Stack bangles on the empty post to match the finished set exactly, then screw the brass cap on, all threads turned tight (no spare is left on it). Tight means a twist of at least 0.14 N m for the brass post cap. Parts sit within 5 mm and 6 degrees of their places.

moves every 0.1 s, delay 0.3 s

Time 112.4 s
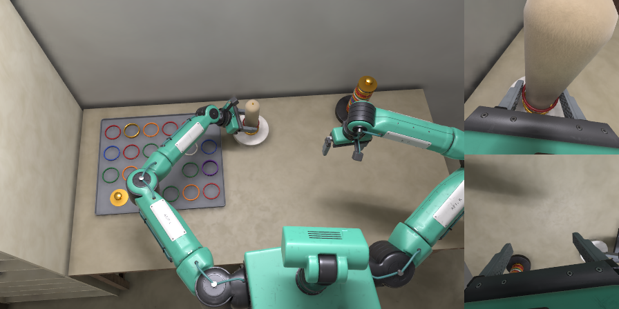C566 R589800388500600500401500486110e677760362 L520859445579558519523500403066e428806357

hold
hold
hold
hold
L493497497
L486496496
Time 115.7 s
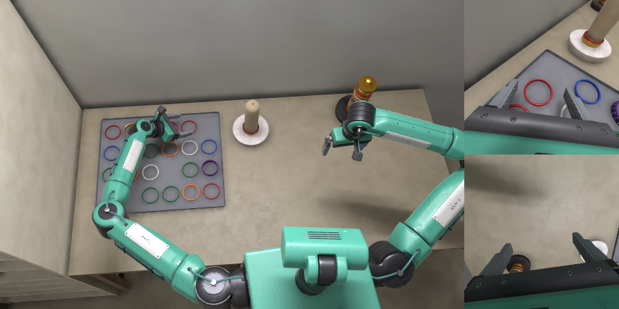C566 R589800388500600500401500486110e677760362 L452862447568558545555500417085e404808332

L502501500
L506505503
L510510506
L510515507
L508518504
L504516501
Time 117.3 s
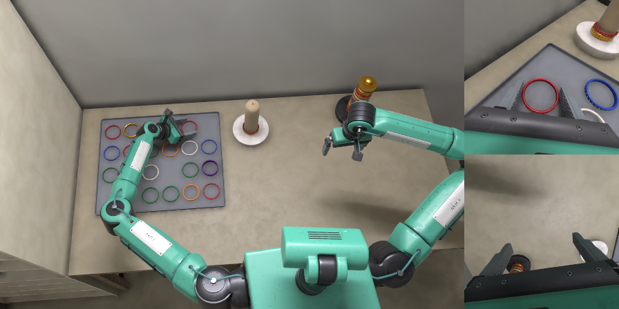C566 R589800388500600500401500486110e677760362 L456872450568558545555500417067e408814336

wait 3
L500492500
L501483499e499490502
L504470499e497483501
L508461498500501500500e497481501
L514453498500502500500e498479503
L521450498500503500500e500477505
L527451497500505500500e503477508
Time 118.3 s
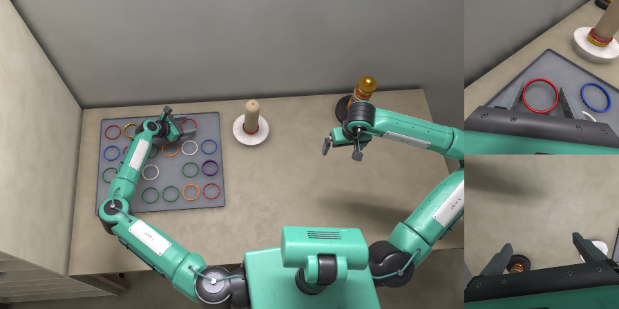C566 R589800388500600500401500486110e677760362 L457864450568558545555500417066e407807336

L531453497500506500500e506479511
L535455497500507500500e508481512
L538457496500508500500e511482515
L540460496500508499500e513482516
L542462496500508499500e515485518
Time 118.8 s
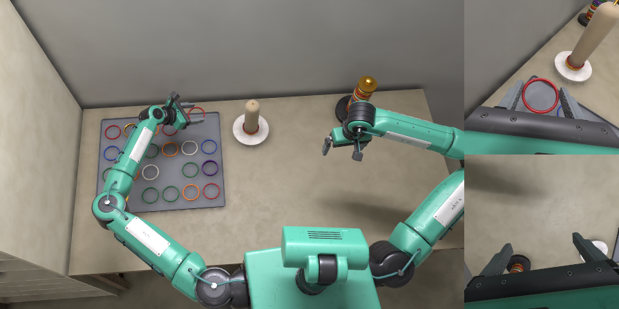C566 R589800388500600500401500486110e677760363 L472837449571559539548500412066e407795338

L544467496500509500500e518488520
L547469496500509500500e520486520
L550476495500508500500
L551481495501508500500
L548490495501506500500
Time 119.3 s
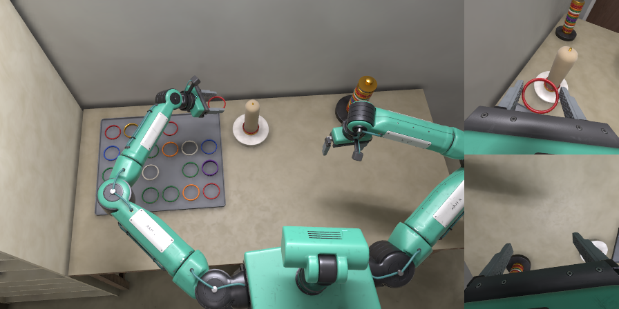C566 R589800388500600500401500486110e677760362 L494818447577558527533500406066e415786347

L543498496500504500500
L531503497500502499500e516500514
L520505498
L509503498
hold
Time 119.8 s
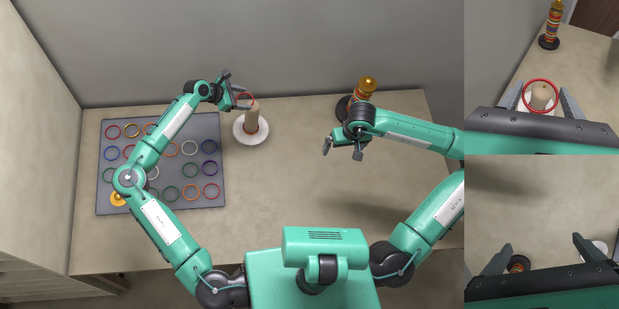C566 R589800388500600500401500486110e677760362 L517814445579558519524500403066e425783356

hold
hold
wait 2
L500507500
L500515500500500501500
L500524500
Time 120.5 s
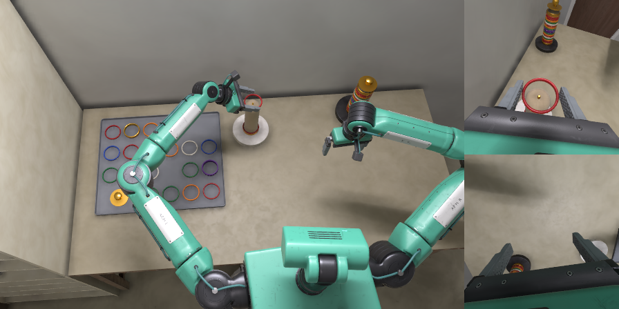C566 R589800388500600500401500486110e677760362 L520815445579558519524500403066e426784356

L499531499
L499539499e502521503
L499545499e503523502
L500549499e505528504
L500551499e506530504
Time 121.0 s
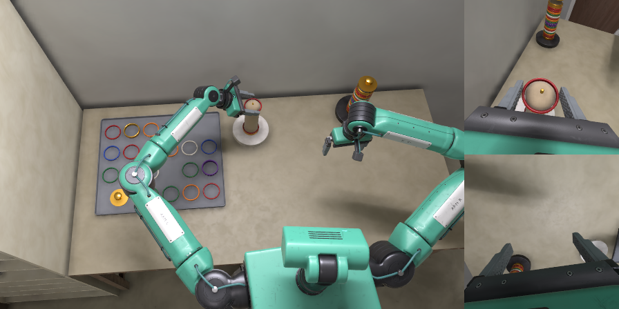C566 R589800388500600500401500486110e677760362 L520827445579558519524500403066e426791357

L500548499e506529502
L499543498e507527503
L499531499e507520503
L500521498500500500518e506514503
L500510499
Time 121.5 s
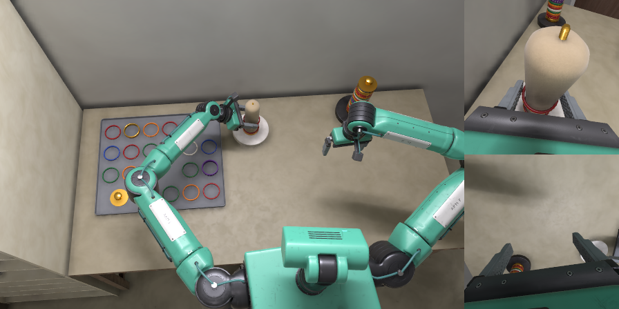C566 R589800389500600500401500486110e677760362 L520853445579558519524500403066e428805358

R500499499
hold
hold
hold
hold
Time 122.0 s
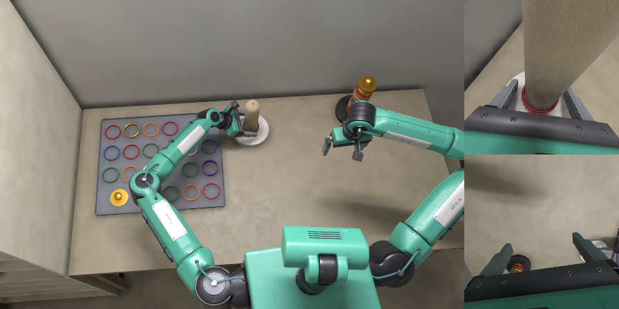C566 R589800388500600500401500486110e677760362 L520862445579558519524500403084e429809358

hold
L493497497
L484495495
L472492492
L462491489
L454488487e475495478
L451485486500499500500e474492476
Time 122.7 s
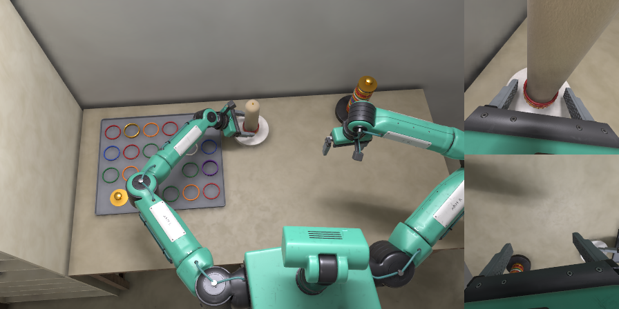C566 R589800389500600500401500486110e677760362 L511860443579558519524500403084e425808354

L449483486500498500500e474491474
L449484485500497500500e475494472
L449485484500495500500e475494469
L449486484500493500500e476491468
L448487484500492499500
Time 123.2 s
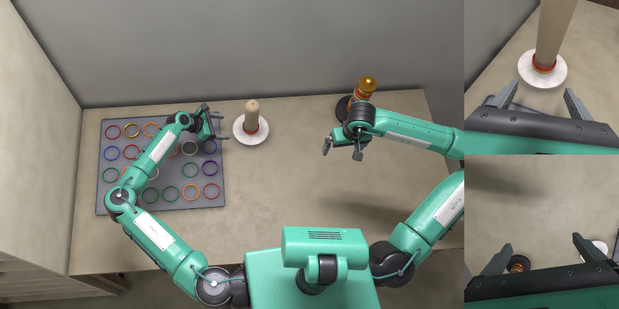C566 R589800388500600500401500486110e677760362 L485852436578558523528500404084e410804340

L447490484500492500500
L447495483500491500500
L447500484500490500500
L449508484500490500500e487498469
L452515484500490500500
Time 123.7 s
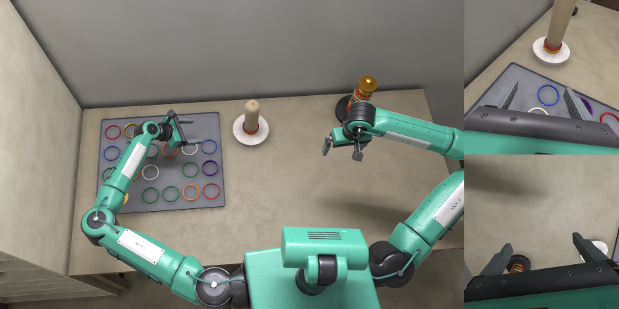C566 R589800388500600500401500486110e677760362 L459847429574558534541501409084e397801321

L461523487500492500500
L470529490500495500500
L482526494
L491518497
L498509499
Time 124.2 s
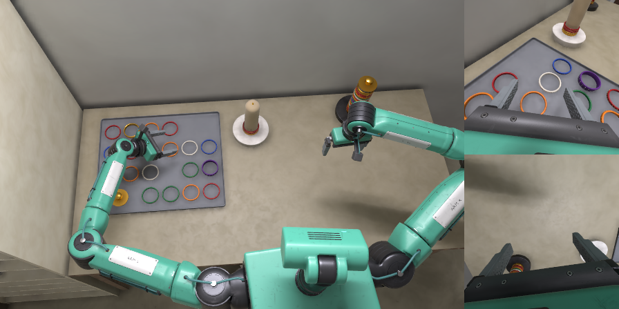C566 R589800388500600500401500486110e677760362 L436857422568558545555500416084e392803307

L499502499
hold
hold
hold
hold
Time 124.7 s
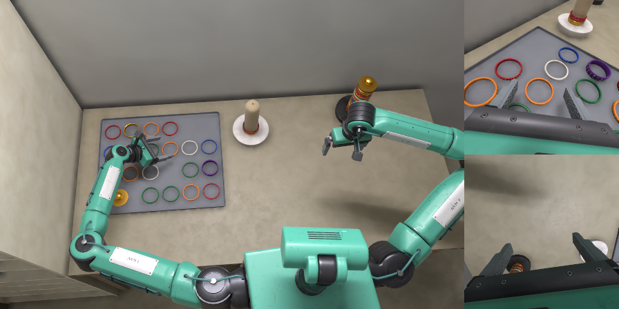C566 R589800388500600500401500486110e677760363 L433862421568558545555500416084e392805307

L502499499
L502498500
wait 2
L501499499
hold
L503501500
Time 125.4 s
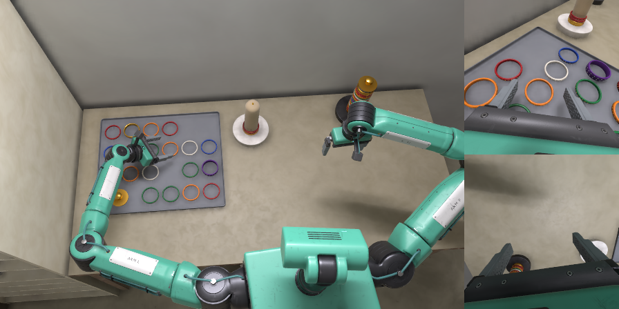C566 R589800388500600500401500486110e677760363 L433862421568558545555500416084e392805307

L507505503
L510511506
L511516507
L509517505
L504515502
L501510500500499500500
hold
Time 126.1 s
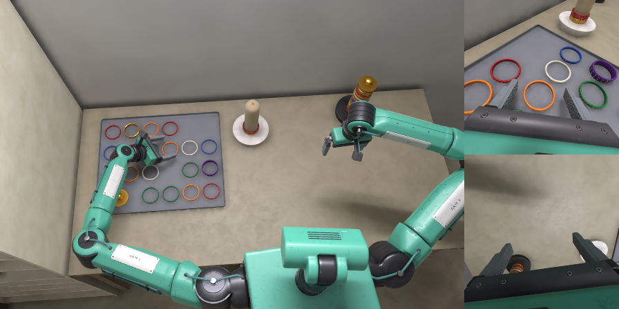C566 R589800389500600500401500486110e677760363 L438868424568558545555500416084e394808312

L501500499
hold
L501499499500500500472
hold
hold
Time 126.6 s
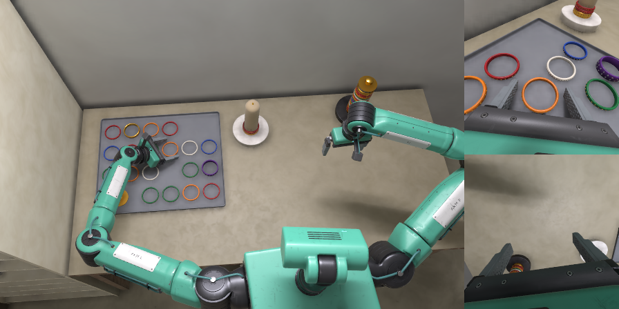C566 R589800388500600500401500486110e677760363 L438872424568558545555500417084e394810312

hold
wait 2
L501491499e500494503
L502481500
L506468501
L511460502500501500500
